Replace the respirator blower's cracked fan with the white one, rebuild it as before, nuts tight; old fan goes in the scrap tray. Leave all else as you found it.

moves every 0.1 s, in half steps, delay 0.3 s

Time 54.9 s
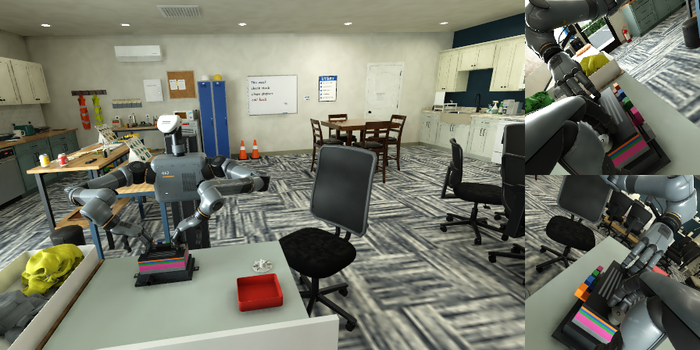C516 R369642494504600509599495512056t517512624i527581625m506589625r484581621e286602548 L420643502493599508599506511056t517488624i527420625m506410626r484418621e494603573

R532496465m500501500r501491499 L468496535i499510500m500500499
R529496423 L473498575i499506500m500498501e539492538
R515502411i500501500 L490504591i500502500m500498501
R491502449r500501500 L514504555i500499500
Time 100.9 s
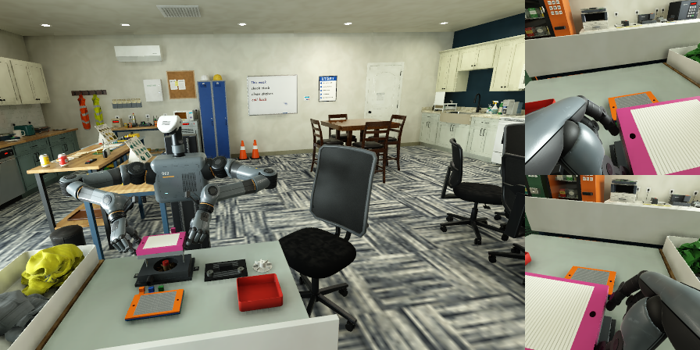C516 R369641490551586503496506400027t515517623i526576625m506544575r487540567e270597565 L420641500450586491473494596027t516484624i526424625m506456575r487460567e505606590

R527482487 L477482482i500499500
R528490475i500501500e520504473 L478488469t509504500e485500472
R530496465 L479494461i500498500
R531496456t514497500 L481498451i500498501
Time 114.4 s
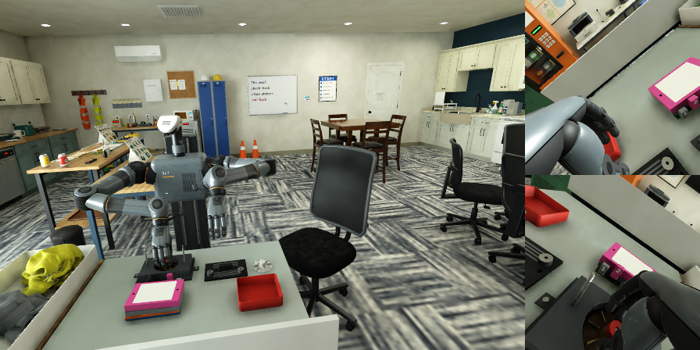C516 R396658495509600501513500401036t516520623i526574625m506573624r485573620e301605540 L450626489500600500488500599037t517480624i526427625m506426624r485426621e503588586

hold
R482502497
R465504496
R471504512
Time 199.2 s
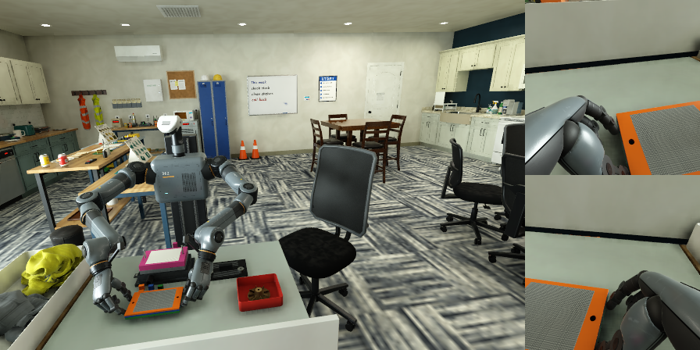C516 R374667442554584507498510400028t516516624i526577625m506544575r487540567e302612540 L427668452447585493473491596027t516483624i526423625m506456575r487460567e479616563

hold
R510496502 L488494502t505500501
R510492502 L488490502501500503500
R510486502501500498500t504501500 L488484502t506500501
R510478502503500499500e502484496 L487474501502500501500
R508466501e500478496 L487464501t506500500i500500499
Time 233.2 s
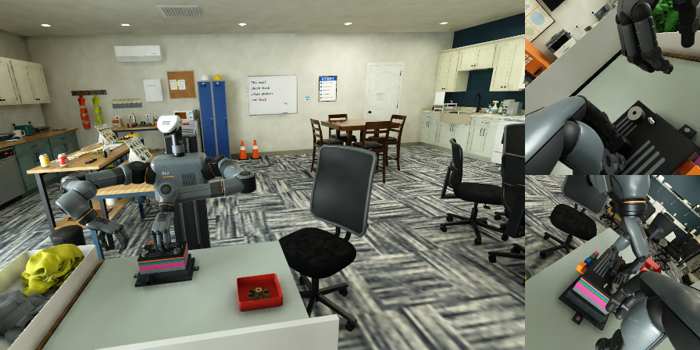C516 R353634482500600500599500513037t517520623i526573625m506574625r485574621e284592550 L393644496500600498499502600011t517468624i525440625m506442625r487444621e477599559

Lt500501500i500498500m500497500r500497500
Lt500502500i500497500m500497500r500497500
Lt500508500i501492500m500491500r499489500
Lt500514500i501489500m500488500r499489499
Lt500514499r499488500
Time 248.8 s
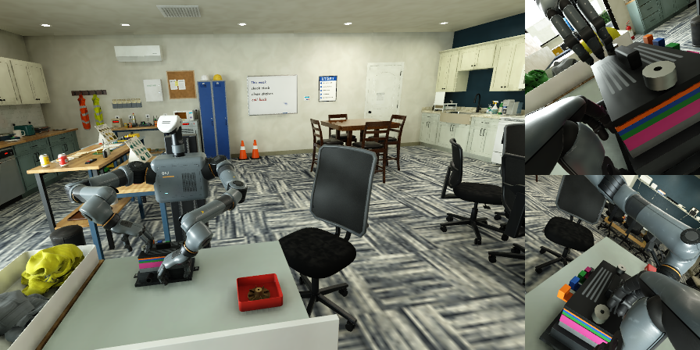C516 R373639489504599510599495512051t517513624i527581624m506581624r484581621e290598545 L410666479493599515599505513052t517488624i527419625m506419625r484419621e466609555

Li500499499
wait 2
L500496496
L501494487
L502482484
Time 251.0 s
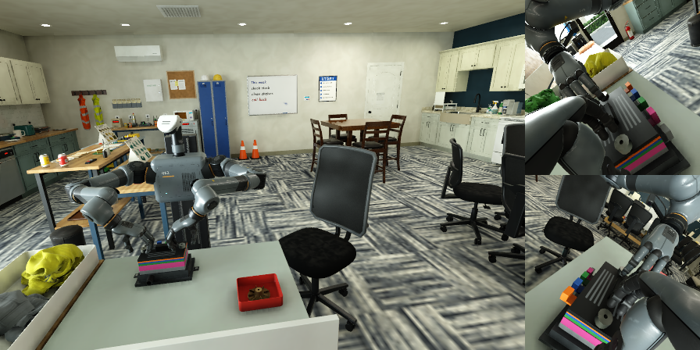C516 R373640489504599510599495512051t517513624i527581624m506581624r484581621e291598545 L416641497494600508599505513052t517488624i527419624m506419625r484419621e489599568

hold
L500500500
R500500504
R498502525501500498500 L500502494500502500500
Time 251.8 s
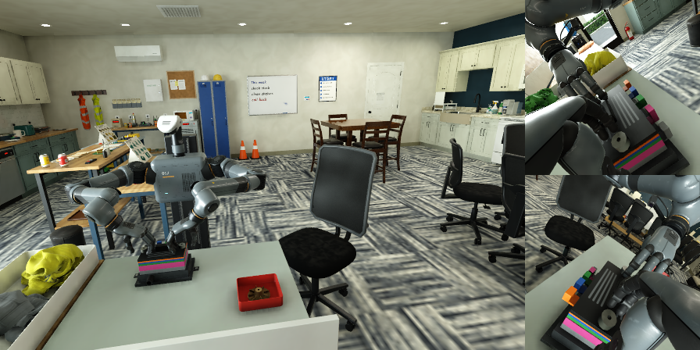C516 R373642491504599509599495512051t517513624i527581624m506581624r484581621e289598546 L416643496494599508599505512052t517488624i527419624m506419625r484419621e489600568

R473500502 L527500507
R485500463500498500500 L519500534
R501500434 L502502564i500505501
R507500414r501491499 L495502580i499510501
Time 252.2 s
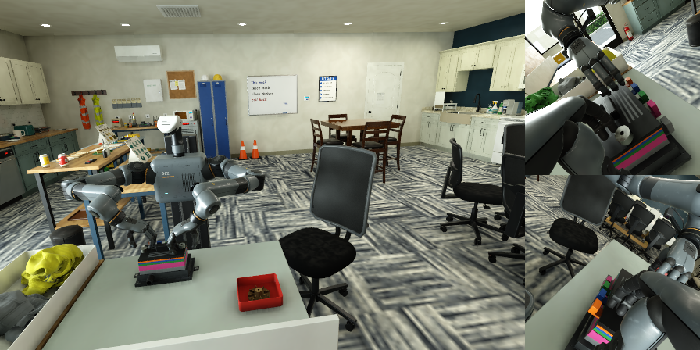C516 R370642502504600509599495512051t517513624i527581624m506581624r484581621e281596552 L418643494494599508599505512052t517488624i527418624m506419625r484419621e488600567

R510498418r501492499 L491502580i499508500e537490546
R517498470m500491499r500498500 L482500527i500502500m500508499e506492507
R520496534i499491501m500498500r500501500 L478496465i500499500m500502500r501509500e474498468
R505502578i499494500 L488498424r501508500
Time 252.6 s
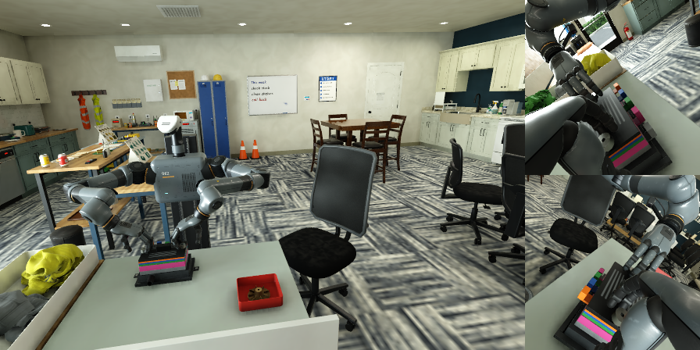C516 R370642489504599510599494514057t517513624i527588624m506585625r484581621e291599544 L419643507494600507599505513053t517488624i527420625m506416625r484411621e497599577

R484504586i500498500r500501500e437484548 L507502414m500499500r500504500
R472502558i500501500 L523504445i500499500r500500499
R471500514 L531500489r500498500
R488500467 L519500534
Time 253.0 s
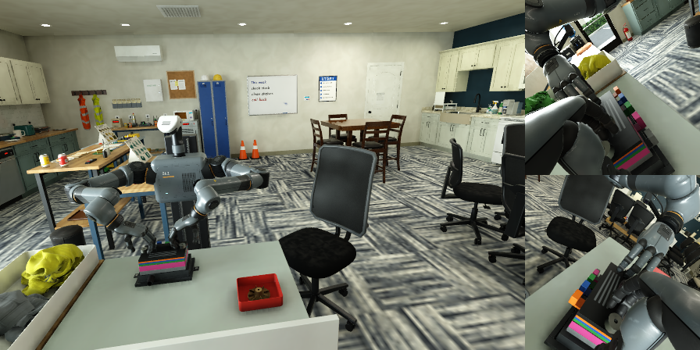C516 R373642495504600509599495513051t517513624i527580625m506580624r484581621e287599547 L416643501494599508599505512051t517488623i527420625m506420625r484419621e492599571

R505500431 L503502566
R508498408r501492500 L495504585i499509500
R511498416r501491500 L491502580i499507499m500507499
R519498471m500491499r500498500 L481498529i500502500m500509499
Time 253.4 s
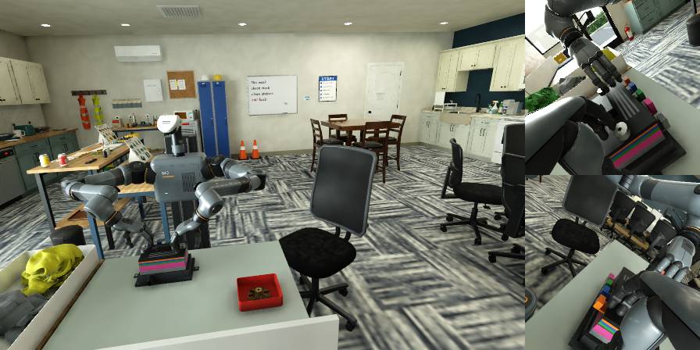C516 R368642500504599509599494514051t517513624i527581625m506581624r484588621e282597552 L420643497494599508599505512056t517488624i527412625m506419625r484419621e490600569

R521496533i499491500m500498500e485490509 L477496467i500499500m500503500r501509500
R504500575i499494500r500502500e452484532 L488498424m500500501r501508499e453500446
R483504588i500499500e437484548 L507504414m500499500r500504499
R472504558 L522502446r500500499
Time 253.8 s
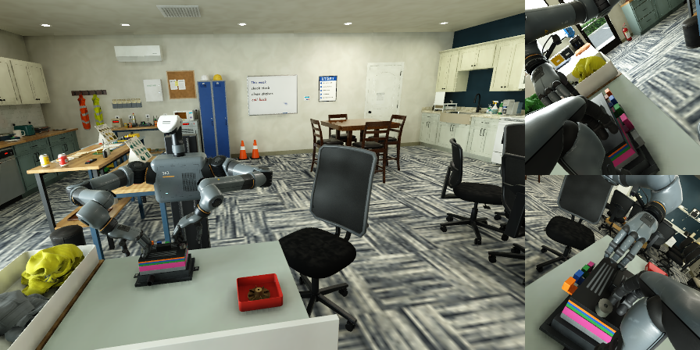C516 R373642488504599510599495514052t517513624i527583625m506581624r484580621e290599545 L417643508494599508599505512051t517488623i527420625m506420624r484415621e495600574

R471500514 L528500490r500498500
R488498467 L520500534
R505500431r500497500 L505502567
R510498409r501492500 L495502585i499509500
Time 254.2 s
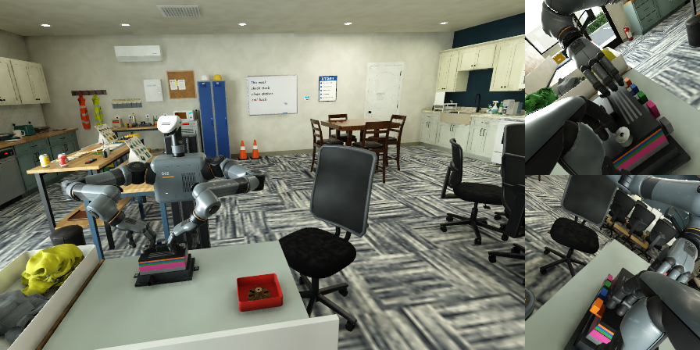C516 R369642502504600509599495513051t517513624i527580625m506581625r484582621e280596553 L418643494494599509599505512052t517488624i527419625m506419624r484420620e489600568

R511498416r501491499 L491502580i499508500
R517498470m500491499r500498500 L482500527i500502500m500509499
R519496532i499491500m500498500e488490508 L477500467i500499500m500502500r501508500e471500464
R506500576i499494500r500501500e454486533 L488500424r501508500e453502446
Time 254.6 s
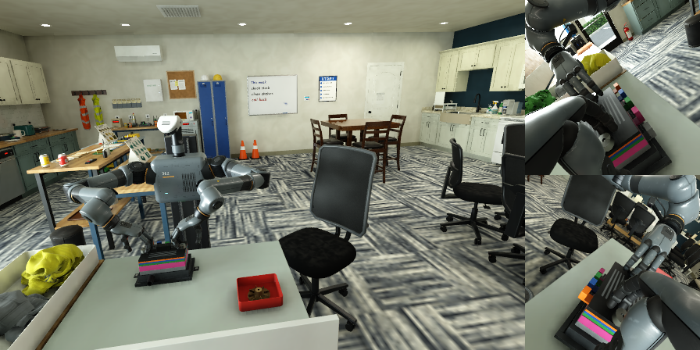C516 R370642491504599510599494514056t517513624i527583625m506589625r484582621e288599547 L419643505494600507599505513056t517488624i527418625m506412625r484415621e496600575

R484504586i500499500r500501500e440486547 L505502414r500504500e449504446
R472504558 L522502446r500501500
R471500514 L530500491r500498500
R488498467i500501500 L520500534
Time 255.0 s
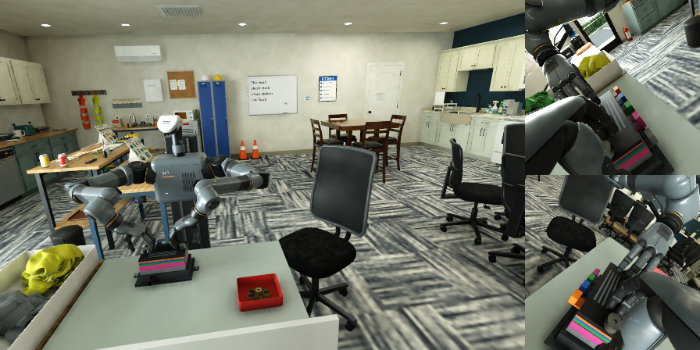C516 R373642495504600509599495513051t517513624i527580625m506581625r484580621e287598547 L416643501494599509599505512052t517488623i527420625m506420624r484419621e492600571

R505500431 L503502566
R508498406r501492500 L495504585i499509500
R512500414m500497499r501490499 L491504580i499507500e539486546
R519498471m500491499r500498500e525496482 L482500527i500502500m500509499e506490507
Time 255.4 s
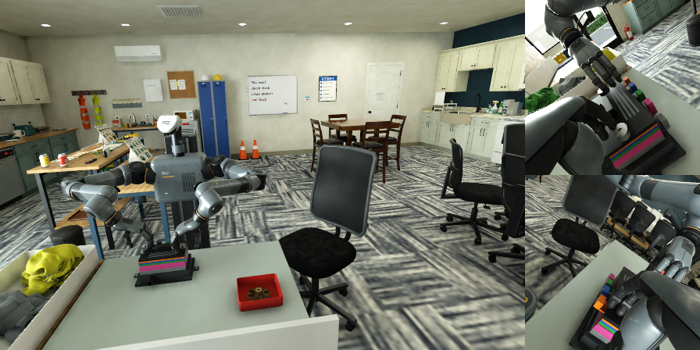C516 R368642500504599510599494514051t517513624i527580625m506581625r484588621e282597552 L420643497494599508599505512056t517488624i527412625m506419624r484419621e491600569

R521496533i499491500 L477502467i500499500m500502500r501508500
R504500575i499494500m500499500 L486502425r501507500
R484504586i500499500m500501500r500501500 L505504414m500499500r500504500
R472502558m500501500 L522502446r500500501
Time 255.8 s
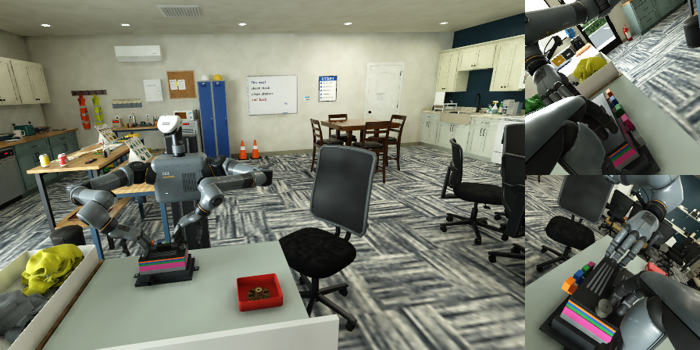C516 R372642487504599510599495514053t517513624i527584625m506581625r485579621e292599544 L418643509494600507599505512051t517488623i527421625m506419625r484415621e497598577

R471500514 L530500491r500498500
R488500467 L520498534r500498500
R505500431e540506465 L504500564e543492544
R508498406r501493500e556506454 L496506583i499508500e547490554
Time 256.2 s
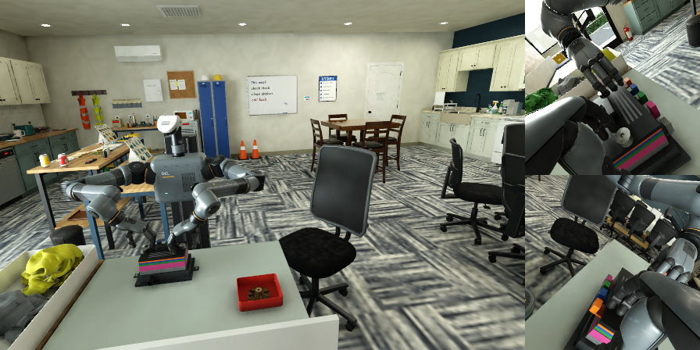C516 R369642502504600509599495513051t517513624i527580625m506581625r484581621e281597552 L418643494494599509599505512052t517488624i527419625m506419624r485421621e488601567

R511500416r501491500e556508458 L490510582i499506500e538492548
R517498470m500491499r500498500e525502482 L481506529i500502500m500508500e507498509
R519496521i499491500m500497500e491494505 L474506468i500499500m500502500r501506500e471502464
R512498522m500499500r500501500 L482502434i500499500e456508449
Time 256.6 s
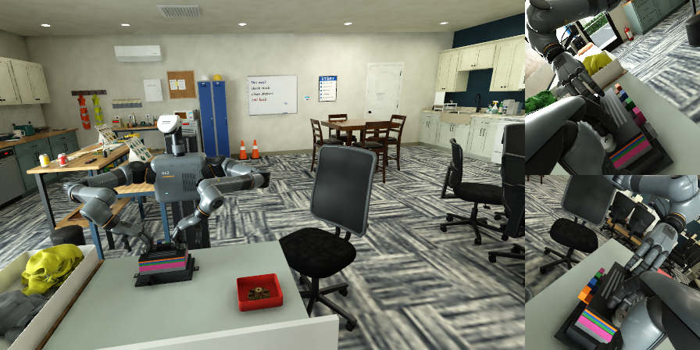C516 R370642489504599510599494515057t517513624i527587625m506585625r484582621e291599544 L419642507493600507599506513054t517488624i527419625m506416625r484415621e498599577

R503500499i500499500 L496500431m500499500e459506457
R503500493m500501500 L504500458r500500501
Ri500501500 L505500489r500499500
R504496502 L504498502r500499500
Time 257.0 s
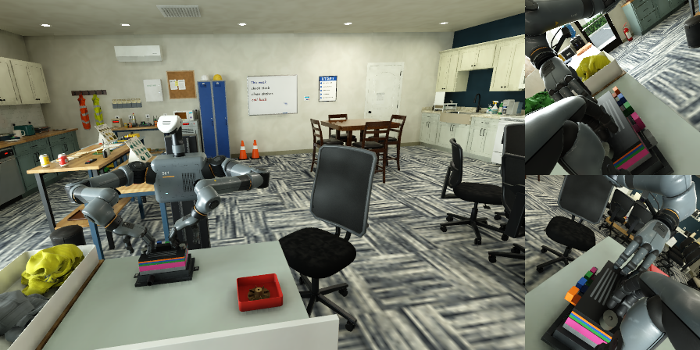C516 R373642490504600509599495513051t517513624i527580625m506580625r484580621e290598545 L415643502494599508599505512052t517488624i527419625m506420625r484419621e492600571

hold
hold
hold
R501502498
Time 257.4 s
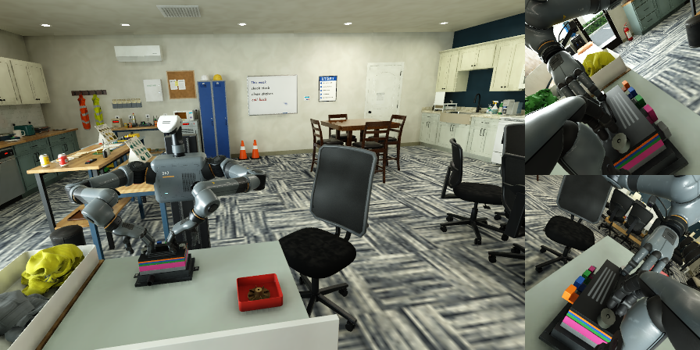C516 R373641489504599509599495513051t517513624i527580625m506581625r484581621e291598545 L416643497494599509599505512052t517488624i527419625m506419624r484419621e489600568

L498498499
R498500499
hold
hold
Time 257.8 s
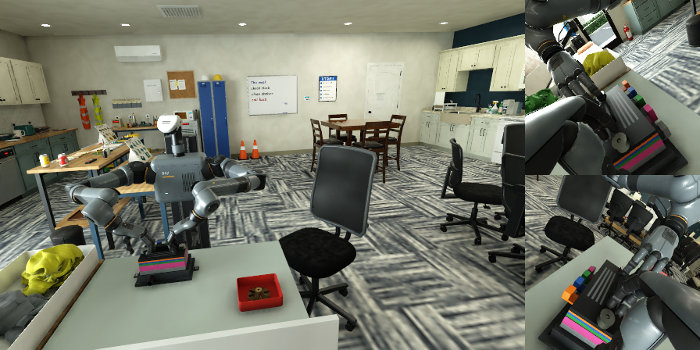C516 R374642489504599509599495513051t517513624i527581625m506581625r484581621e291598544 L416643497494599508599505512052t517488624i527419625m506419624r484419621e489600568

L499500502
R498500514 L499502497
R496502535 L500502494
R494504552500502500500 L500502489
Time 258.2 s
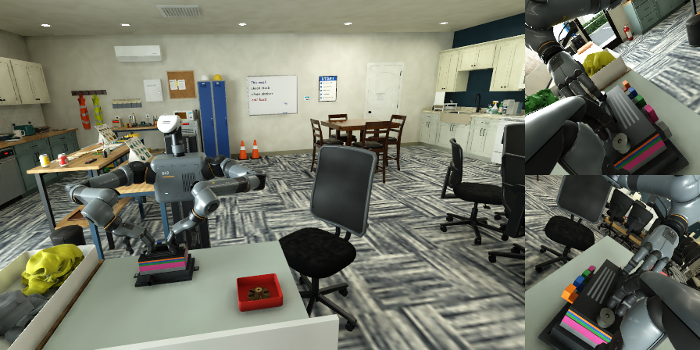C516 R373642489504599509599495513051t517513624i527581625m506581625r484581621e291598544 L416643497494599508599505512052t517488624i527419625m506419624r484419621e489600568

R488504560 L503502486
R480502548 L513502488
R470500520 L527502498
R477500482 L525502519
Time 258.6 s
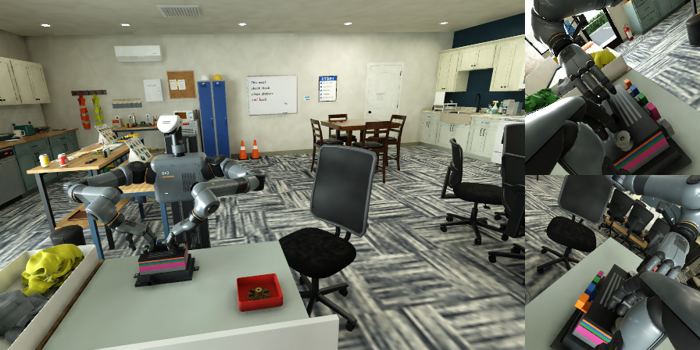C516 R373642497504600509599495512051t517513624i527581625m506581625r484581621e286598548 L416643495494599508599505512052t517488624i527419625m506419624r484419621e488600567

R497500445 L509500551
R506500416e552510457 L498502577
R510500409r501490499e563502452 L493502586i499509500
R514498441m500490499 L485502557m500510499
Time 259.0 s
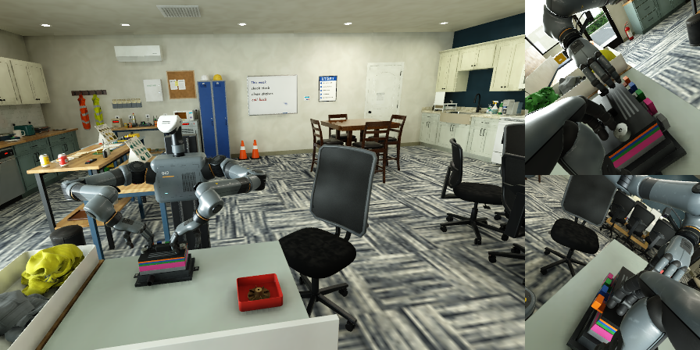C516 R368642499504599509599494513051t517513624i527581625m506581625r484589621e281597552 L420643496494599508599505513056t517488624i527412625m506419624r484419621e489600568

R521496502i499491500r500499500 L477502497i500501500r501507500
R515500558i499493500m500499500r500501500 L481502442i500499500m500501500r501507500
R493502586i500497500 L496502414e449500444
R478504575i500500499r500501500 L513502427r500501500
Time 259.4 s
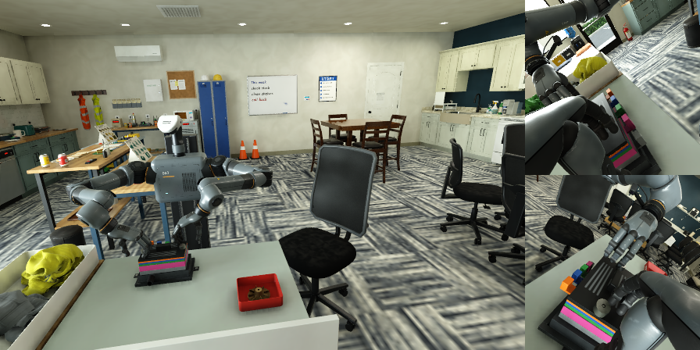C516 R372642486504599510599495513053t517513624i527584625m506581625r484580620e292598544 L418643509494600507599505512051t517488624i527420625m506419624r484415621e497599577

R474502537i500501500 L524500467498500499500r500499500
R483498489 L521500513
R500500448 L510500550
R508500419r501494500 L497502575
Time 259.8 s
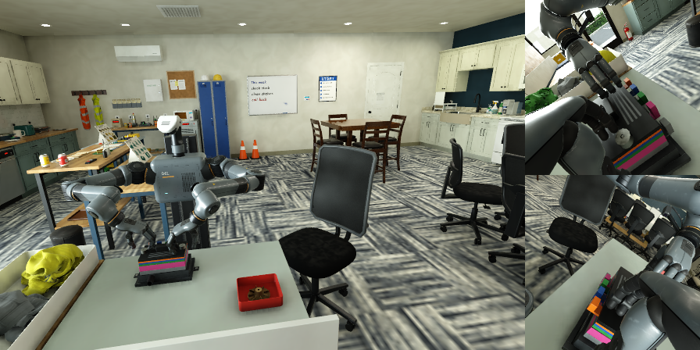C516 R370643501504600509599495512051t517513624i527580624m506581625r484582621e283597551 L417644494494599509599505512052t517488624i527419625m506419625r484420621e488600567

R511500411r501492500e559506457 L491504585i499507500
R513498443m500493499r500498500e543496470 L486506559i500503500
R518494503 L479504498i500501500m500503500
R516496530i500495500r500501500 L479504450i500499500
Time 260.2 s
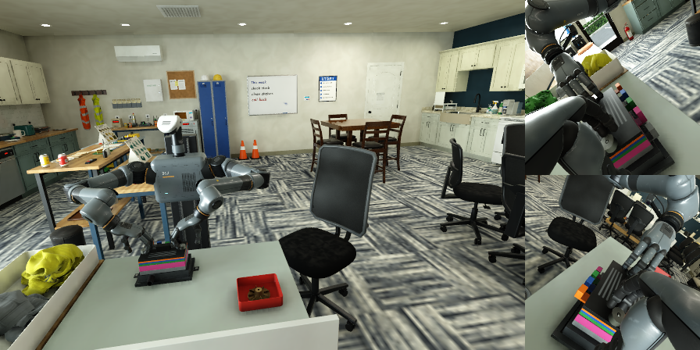C516 R370643490504599510599494513055t517513624i527584625m506586625r484581621e287599547 L418643505494600507599505513055t517488624i527418625m506414625r484419621e494600573

R504498510i500498500 L492502430i500499500r500500501e457498452
R499500493i500500499 L504500443e467494465
R502500494i500501500 L506498474m500499500e485502485
R504498500 Le498504499
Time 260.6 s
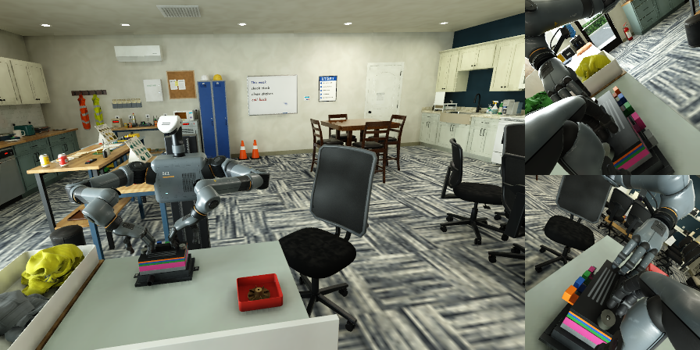C516 R373642490504599509599495512051t517513624i527580625m506581624r484581621e291598545 L415643502494600508599505512052t517488624i527419625m506419625r484419621e493600573

L501498503
hold
hold
R499502523 L502502494
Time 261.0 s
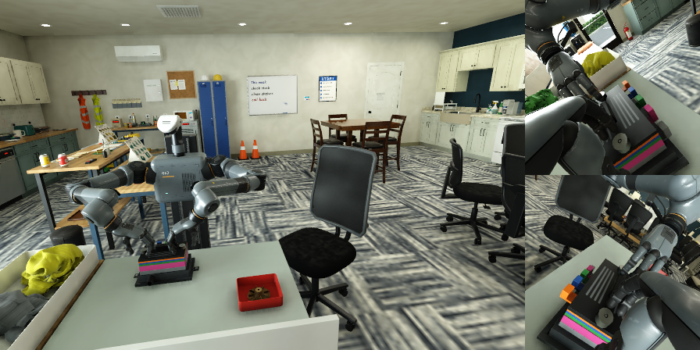C516 R374642488504599509599495512051t517513624i527581625m506581624r484581621e291598544 L416643497494600508599505512052t517488624i527419625m506419625r484419621e489600568

R495504550 L504502491500498500500
R488504560 L502502490
R483502556m500501500 L504502491500500500500
R478502532 L516502493
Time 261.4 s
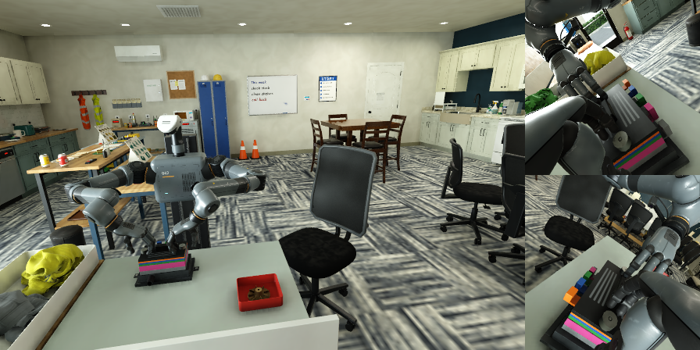C516 R374642492504600509599495512051t517513624i527581625m506580624r484581621e290598545 L417643496494600508599505512052t517488624i527419625m506419625r484419621e489600568

R478500502 L522500505
R488500465 L514500534
R501500435502500501500 L502500564
R508500417r501492500 L495504580i499507500e545486549
